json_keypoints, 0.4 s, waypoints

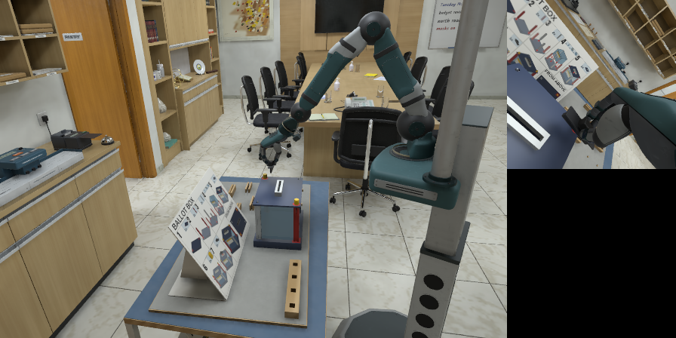R 535 166 279, 6 -10 -99, 89 45 1, 9, tips 15 34 124, 22 57 126, 4 59 125. Base. Camera -161 1187 807, 56 -72 -41, -80 -59 -4
{"arm": {"points": [527.7, 177.4, 397.9, 522.3, 159.2, 278.6, 548.3, 172.3, 278.9], "thumb": [14.5, 33.6, 124.5], "index": [21.9, 56.9, 125.9], "middle": [3.9, 58.7, 125.2]}, "base": [0.0, 0.0, 0.000]}

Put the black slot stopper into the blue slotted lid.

{"arm": {"points": [470.9, 212.0, 399.6, 463.7, 204.4, 279.7, 481.5, 213.5, 279.7], "thumb": [16.4, 48.3, 119.7], "index": [20.1, 46.9, 122.1], "middle": [4.5, 53.8, 122.5]}, "base": [0.1, 0.0, 0.000]}
